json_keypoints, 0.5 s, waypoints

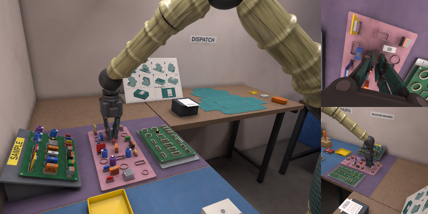R 823 -362 29, 1 0 -100, -91 -41 0, 14. Base. Camera 650 370 448, -3 -93 -37, -100 1 6
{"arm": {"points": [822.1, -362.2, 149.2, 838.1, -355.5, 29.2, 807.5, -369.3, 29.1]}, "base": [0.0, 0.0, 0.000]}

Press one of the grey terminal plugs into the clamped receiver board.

{"arm": {"points": [812.7, -362.1, 179.3, 822.6, -358.4, 59.4, 804.3, -366.6, 59.3]}}
